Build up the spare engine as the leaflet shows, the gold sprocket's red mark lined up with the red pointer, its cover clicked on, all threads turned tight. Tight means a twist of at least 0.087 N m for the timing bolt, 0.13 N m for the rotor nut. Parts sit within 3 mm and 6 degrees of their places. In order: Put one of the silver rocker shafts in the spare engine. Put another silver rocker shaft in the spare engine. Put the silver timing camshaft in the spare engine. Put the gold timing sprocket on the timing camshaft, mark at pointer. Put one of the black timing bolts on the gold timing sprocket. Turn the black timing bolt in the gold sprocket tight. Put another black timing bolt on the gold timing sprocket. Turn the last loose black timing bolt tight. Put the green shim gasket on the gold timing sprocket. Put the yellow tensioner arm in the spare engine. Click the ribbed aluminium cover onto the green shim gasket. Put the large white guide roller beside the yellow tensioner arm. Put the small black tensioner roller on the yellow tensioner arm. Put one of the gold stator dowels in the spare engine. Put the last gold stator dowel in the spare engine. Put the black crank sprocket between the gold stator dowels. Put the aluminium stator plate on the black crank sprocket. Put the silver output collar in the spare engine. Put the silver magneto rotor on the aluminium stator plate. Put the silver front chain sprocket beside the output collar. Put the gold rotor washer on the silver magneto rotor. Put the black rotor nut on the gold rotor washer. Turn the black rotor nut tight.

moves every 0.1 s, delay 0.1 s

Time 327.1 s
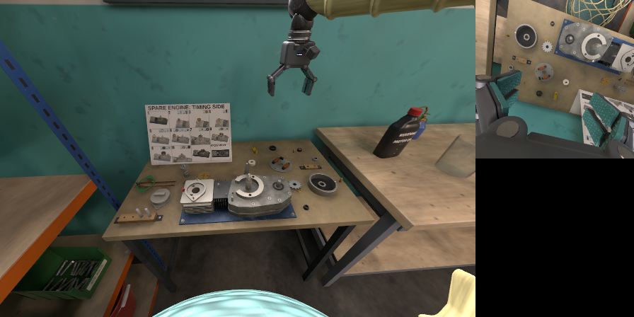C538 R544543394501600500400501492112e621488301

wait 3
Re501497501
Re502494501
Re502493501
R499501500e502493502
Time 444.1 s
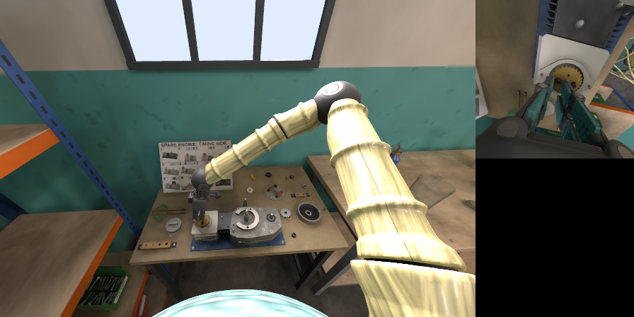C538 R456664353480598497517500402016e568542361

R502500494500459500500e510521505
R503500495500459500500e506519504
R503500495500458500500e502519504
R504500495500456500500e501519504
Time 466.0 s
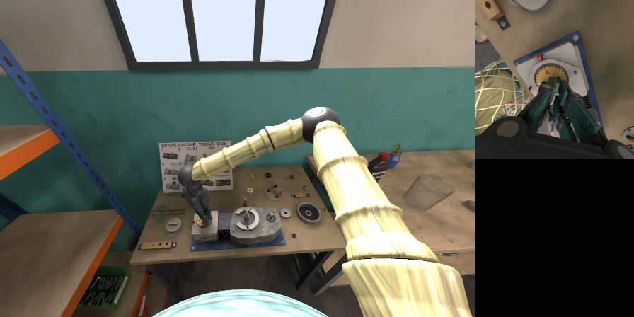C538 R464664351517598488556500583007e563558365

R499501500500501500500
R497501498500520500500
R495501495500542500500e507500499
R493501495500553500500e512501499
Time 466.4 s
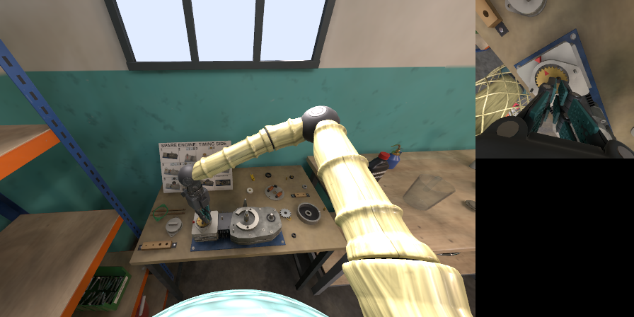C538 R462664350513598484578500563007e565558365

R493500496500555500500e512498498
R492500498500554500500e511495498
R492500500500552500500e511494498
R493500501500550500500e509490497
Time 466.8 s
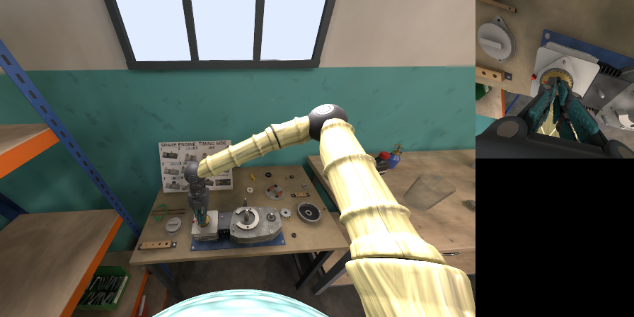C538 R459664349498598480599500488007e569556364

R493500502500548500500e505485496
R494500503500547500500e503483496
R495500504500545500500e500481496
R496500505500542501500e497480495
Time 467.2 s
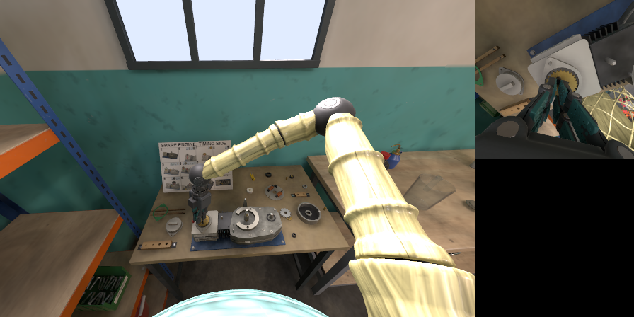C538 R457664351485598486567500426007e570549363

R497500505500541501500e494477494
R498500505499541500500e490477494
R498500506499540500500e487477494
R499500506500540500500e486479494
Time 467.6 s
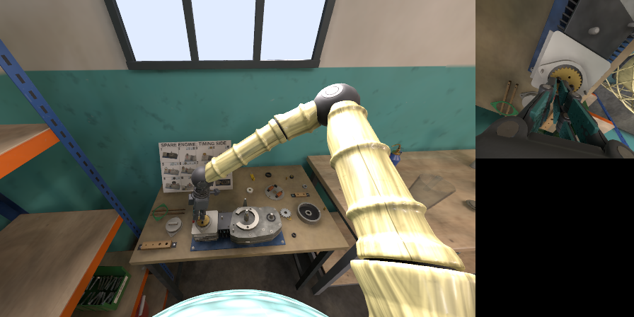C538 R456664353479598497512500401007e566539360

R500500505500540500500e484481494
R501500505500540500500e483483495
R501500505500540500500e484486496
R501500503500529500500
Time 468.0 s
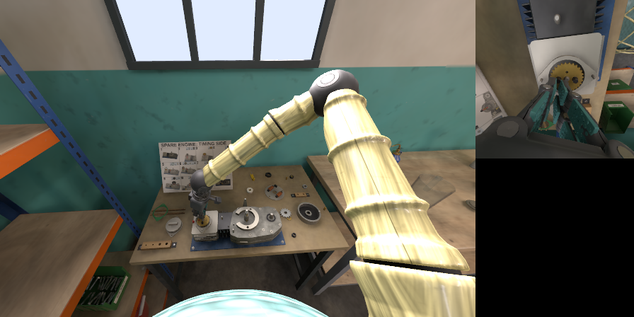C538 R456664356481598510454500411007e560532358

R500500500500513500500
R500500499
hold
R499500499499500500510
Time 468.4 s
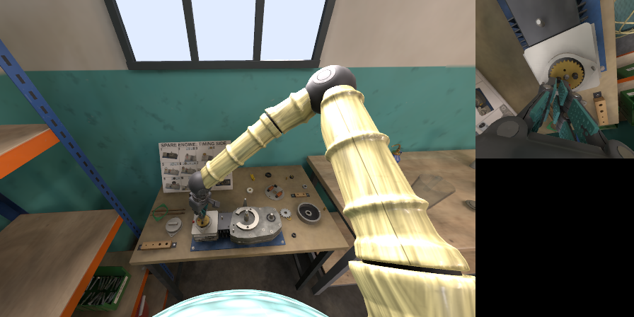C538 R456664356483598512444501417007e558530357

R499500499499500500509
hold
hold
hold
R500500499500490500500
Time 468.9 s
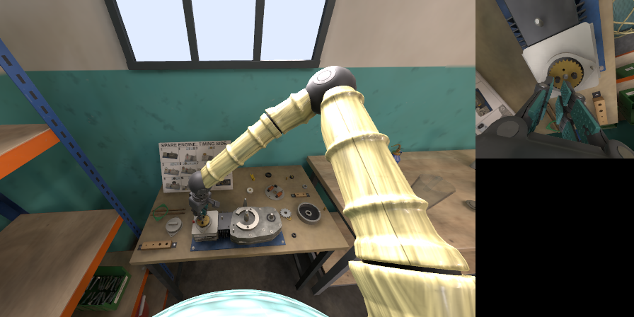C538 R456664356483598511444500417016e559531357

R499499497500474500500e510506502
R499499495500463500500e516512504
R500499495500460500500e516516505
R500500495500461500500e515518505
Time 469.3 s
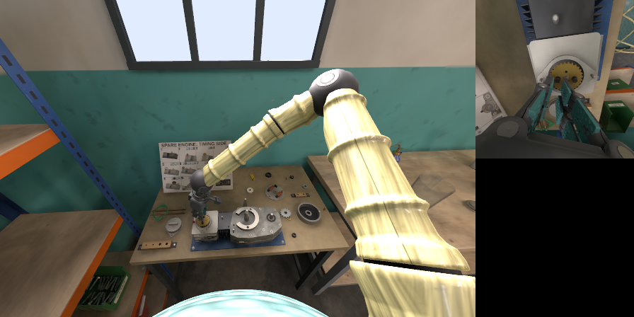C538 R456664354480598504482500402016e564535359

R500500494501461500500e514521506
R501500494501460500500e514523506
R502500494500459500500e511523506
R503500495500459500500e508522505
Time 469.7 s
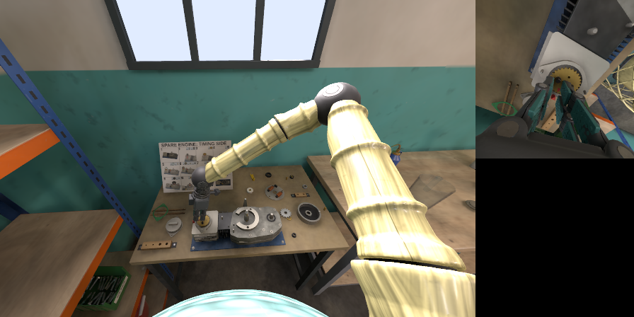C538 R456663352481598492540500409016e570544361

R503500496500457500500e505521505
R504500495500455500500e501521505
R505500496500454500500e498519505
R506501497500453500500e495515504
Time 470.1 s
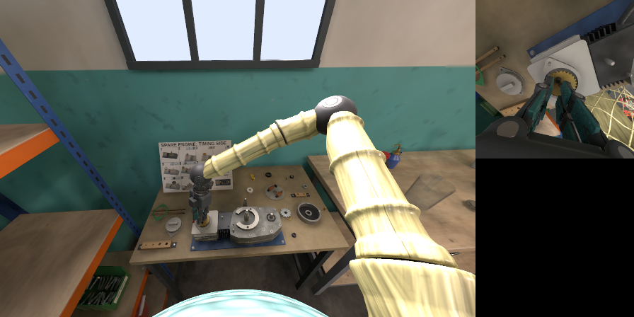C538 R458663350490598482588500452016e571553363

R507501498500451500500e492511503
R507500500500449499500e490509503
R506499501500447499500e488507503
R506501502500446500500e486504502
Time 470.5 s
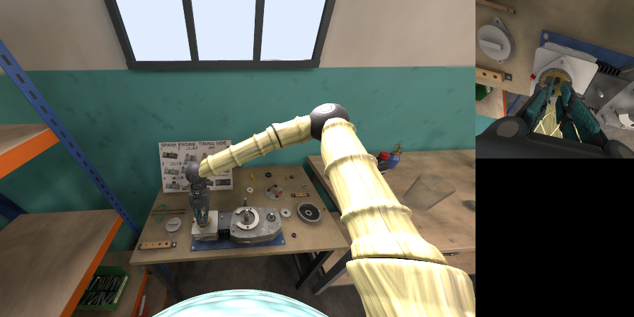C538 R461663349505598480597500525016e567557365

R507501504501444500500e487501501
R505501504501454500484e491501501
R502500502500477500500
R500500501500494499500
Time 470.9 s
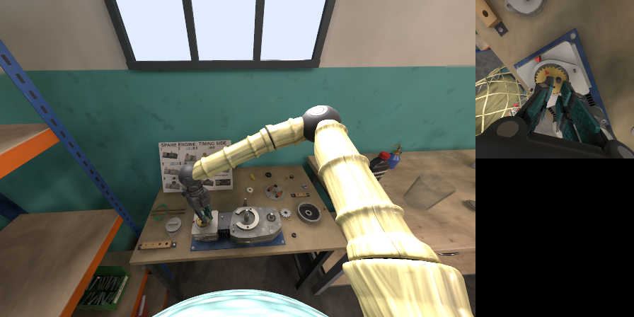C538 R464664351517598488557500582008e564558365

hold
R498500498500511500500
R496500496500533501500e507500499
R494500495500550500500e510500499
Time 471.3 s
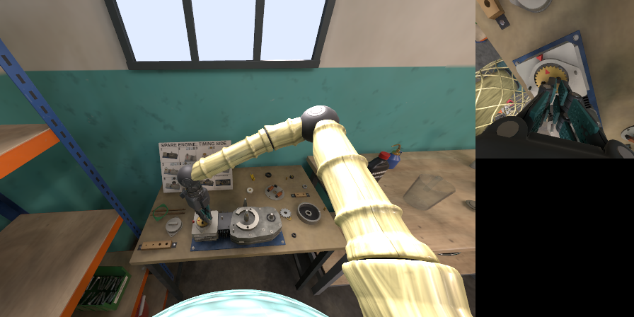C538 R463664351516598486566500575007e564557365

R493500496500555500500e513499499
R492500498500554500500e513495498
R492499499500552500500e512494498
R492499501500551500500e510490497
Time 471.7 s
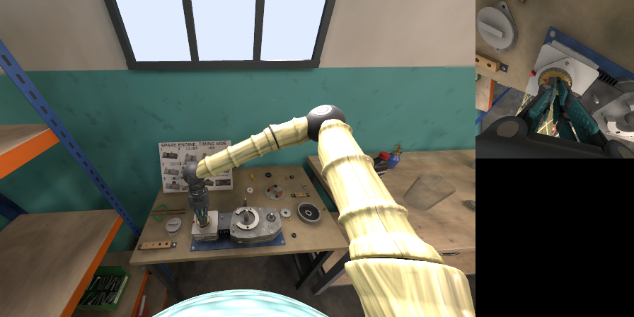C538 R460664349501598479600500504007e569556364

R492500502500548501500e507488497
R494499503500546501500e505485496
R494499504500546500500e500480495
R495499504500544500500e497479495
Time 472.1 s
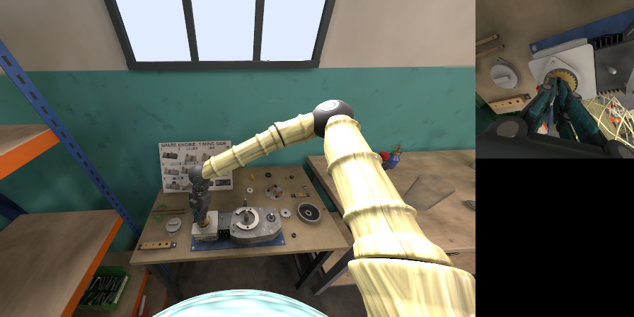C538 R457664350487598484578500437007e570550363

R496499505500542500500e494478495
R497499505500541500500e490476494
R498499505500540500500e488477494
R499499505500540500500e488478494
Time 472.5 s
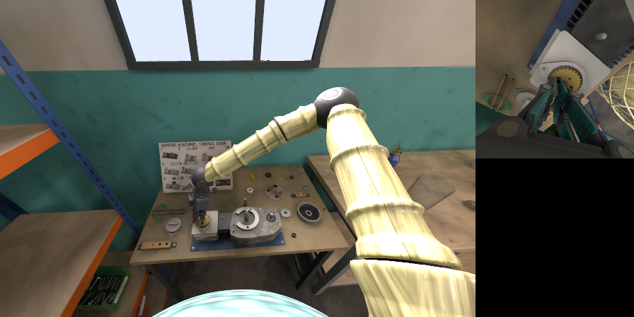C538 R456664352480598495526500403007e567540360

R500499505500540500500e484477493
R501499505500540500500e483480493
R502499505499540500500e484483494
R501499504499535500500e486488496
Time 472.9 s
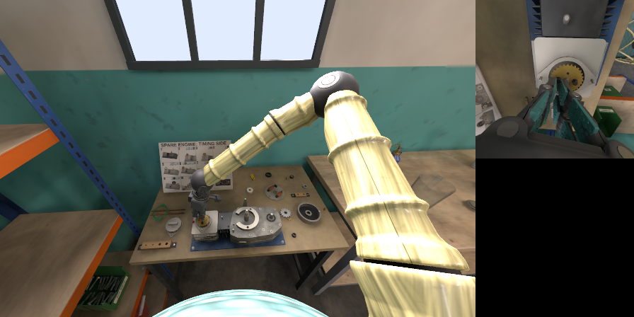C538 R456664355480598507467500406007e560531358

R501499502500520500500
hold
R500499499500501500500
hold
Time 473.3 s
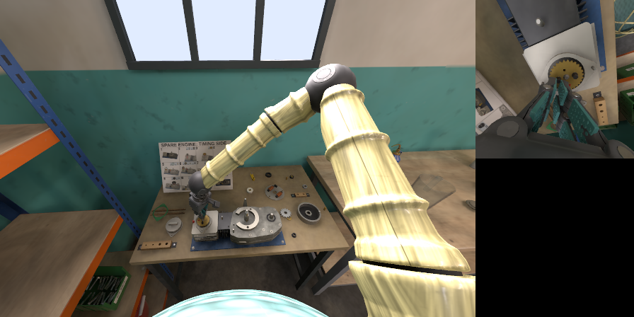C538 R456664356483598512444500417007e558529357

hold
R500500499499500500510
R500500499499500500509
hold
hold
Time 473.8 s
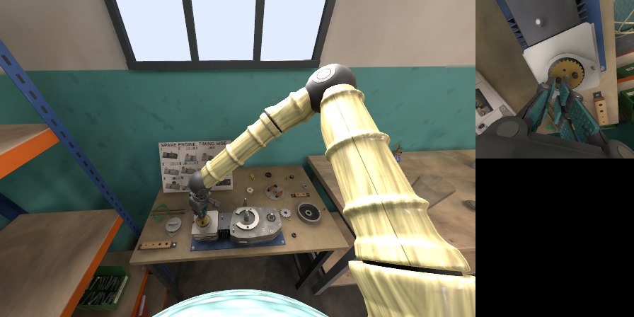C538 R456664356483598512444500417016e558530357

R499499499500495500500
R499499498500480500500e509505502
R500499496501467500500
R500500495501462501500e518514505
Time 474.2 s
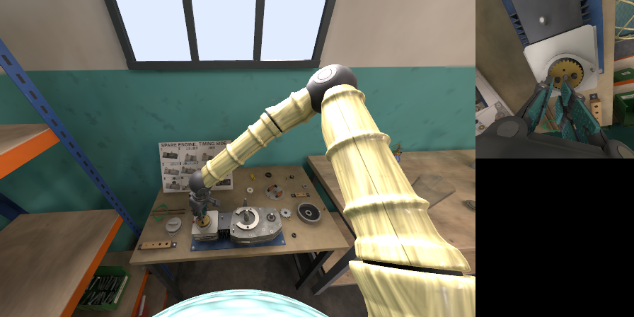C538 R456664355481598508462500407016e561531358

R500499494500461501500e521520506
R500500495500461501500e518522506
R501500496500461501500e517524506
R501500495500461500500e515526507
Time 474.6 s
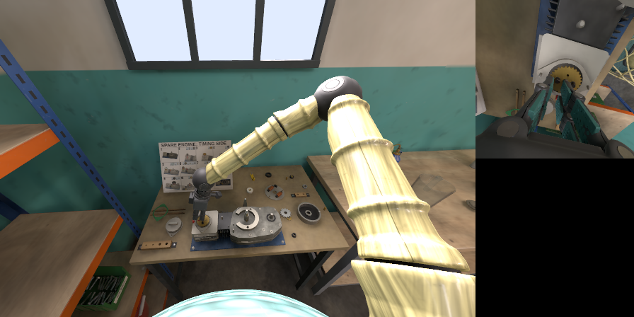C538 R456663353478598496519500402016e569540360

R502500495499461500500e512527507
R503500495499460501500e508523505
R504500496499458501500e505523505
R504500497500457500500e501522505
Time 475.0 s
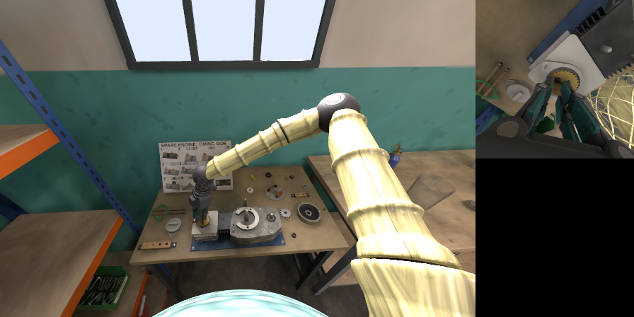C538 R457663351484597483571500430016e573551363

R504500498500455500500e496519505
R505501497499452500500e492518505
R506500499499451500500e488513504
R506501500499449500500e484508503
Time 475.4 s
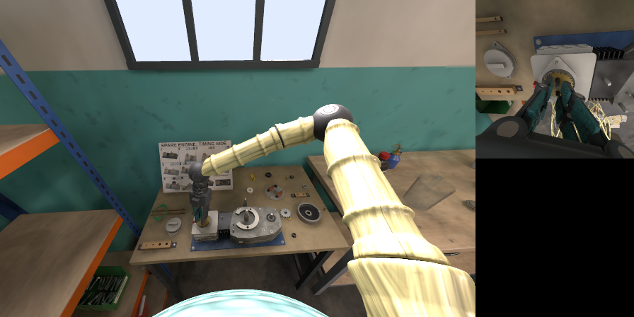C538 R460664350498597475600500492016e570559365

R506500501499446500500e482507503
R505500502499445499500e479503502
R505502504500445499500e479499501
R503502503500460499500e485500501
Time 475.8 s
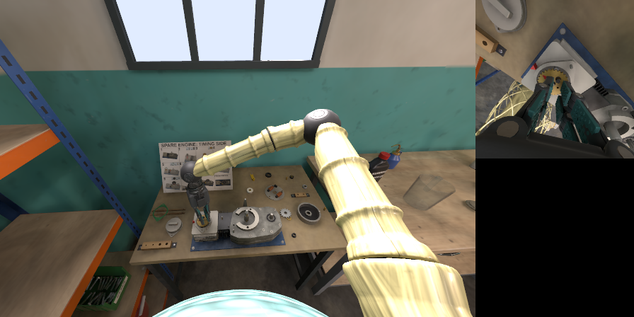C538 R462663351517597480575500566016e562560365

R501500501500483499500
hold
hold
hold
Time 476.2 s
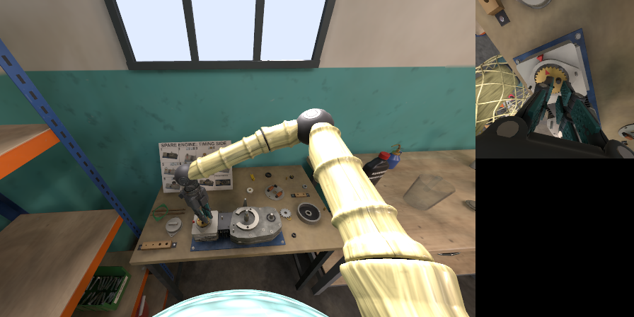C538 R463664351522596485556500583016e560560366

R500500500500500500484
hold
hold
hold
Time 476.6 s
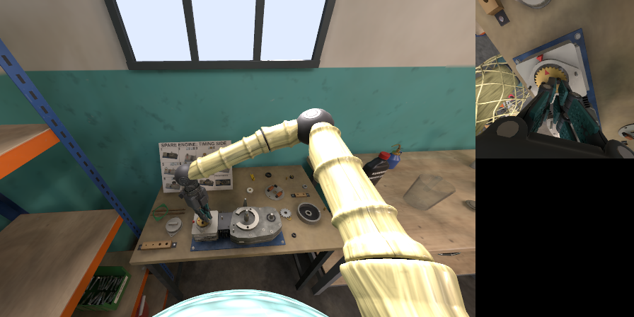C538 R463664351522596485556500583007e560560366

R499500500501502500500
R498500499501512500500
R498500498500523500500e508502500
R497500497500529500500
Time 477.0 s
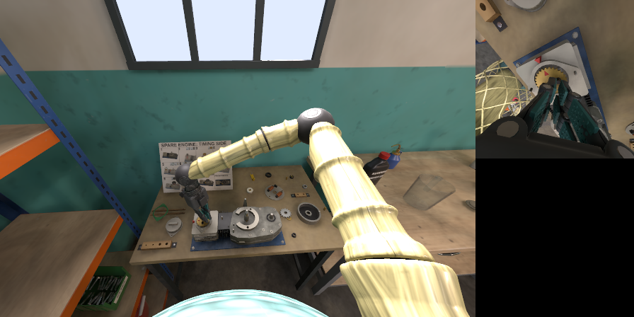C538 R463664351519596482569500572007e562560366

R496500498500530500500
R496500498500530501500e512501499
R496500498500530501500e514502499
R496500499500530500500e512501499
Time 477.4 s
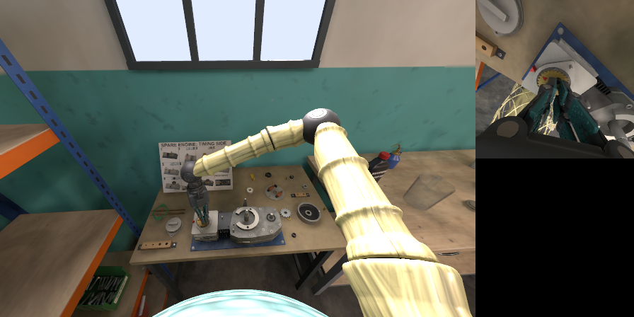C538 R461664350509596475594500534007e566560365

R496500500500529500500e511499499
R495500500500529501500e511496498
R495500500500530501500e511496498
R495500501500530501500e510496498
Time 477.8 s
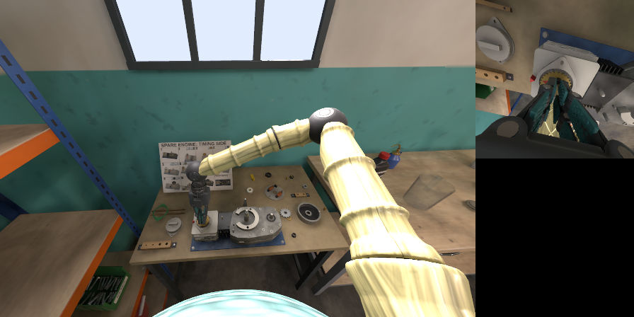C538 R460664350498596474600500490007e570559365

R495500501500528501500e508494498
R496500501500517500500
R497500501500506500500
hold
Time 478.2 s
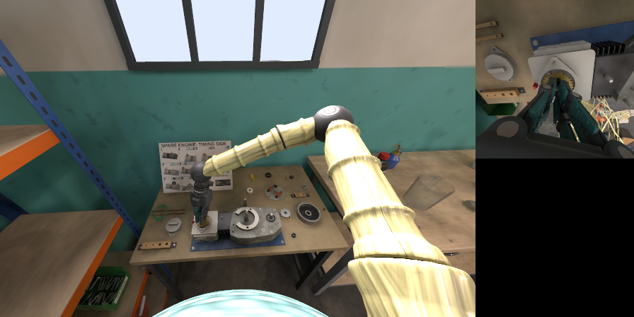C538 R459664350491596475593499464007e572557364

hold
R498500499500485501500
R498500499500473501500e491507502
R498500499500479501500
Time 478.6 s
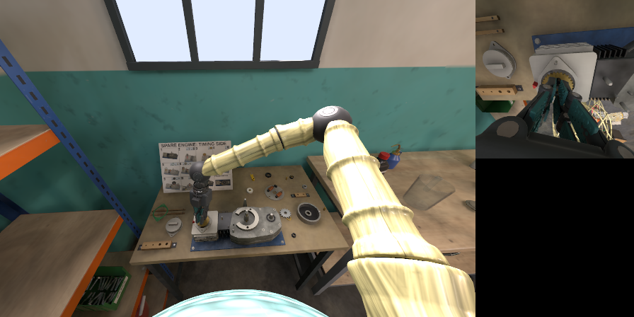C538 R459664350496596473598499483007e570558364

hold
hold
hold
R498500499500495501500
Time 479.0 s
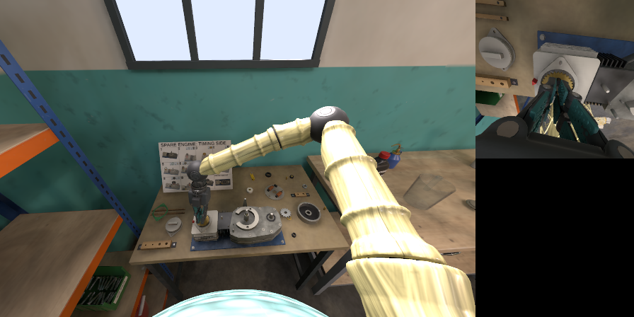C538 R459664350498596473599499489007e570558365

R498500499500492501500
hold
hold
hold
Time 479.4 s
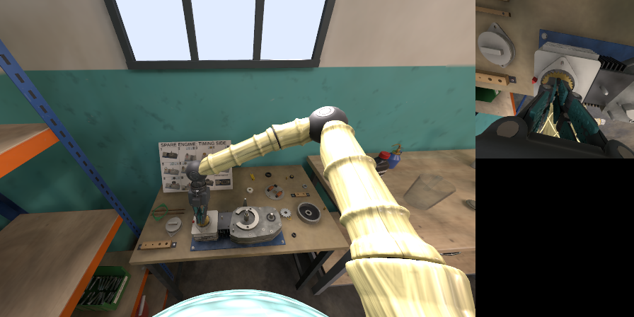C538 R459664350499596473600499495007e569558365

R499500500500500500500
hold
hold
hold
R500500500500500500500
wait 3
R500500500500500500510
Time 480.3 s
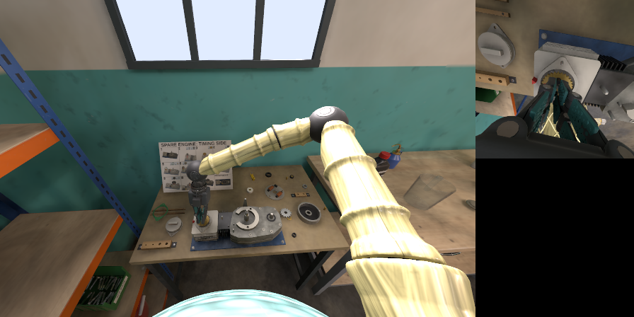C538 R459664350499596473600499494007e569558365

R499500500500500500509
hold
hold
hold
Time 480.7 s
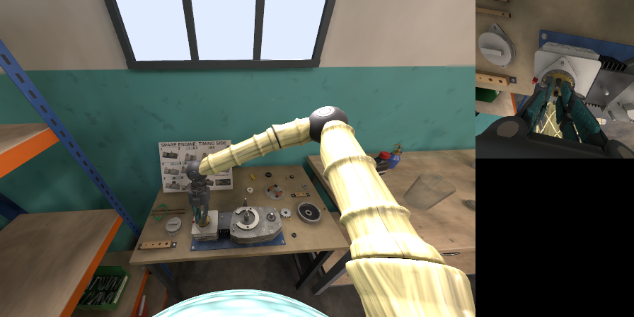C538 R459664350499596473600499494016e569558365

hold
R498487500501499500500
R493477501501502500540
R478486506503513500540e487489499
R463502512504523499540e471497502
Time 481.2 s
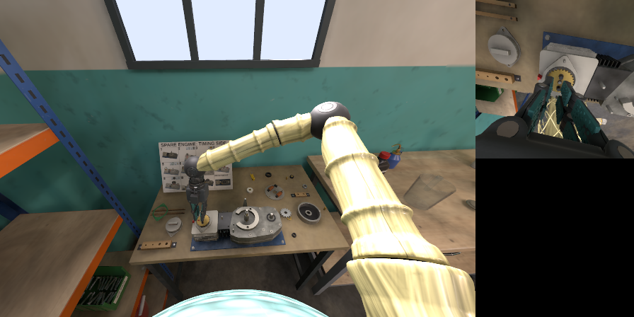C538 R455658351497597476599500487033e567553364

R456512517505528498540e461497502
R455515517505529498540
R457515516505529498540
R457515516505530498524e452495496
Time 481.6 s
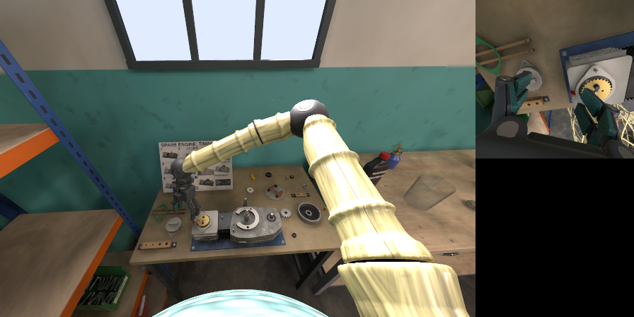C538 R436664358492598485585498447109e548552364

R457516516505530497500e451500495
R456516516504529496500
R457516516504529496500
R457516516504529496500e446505488
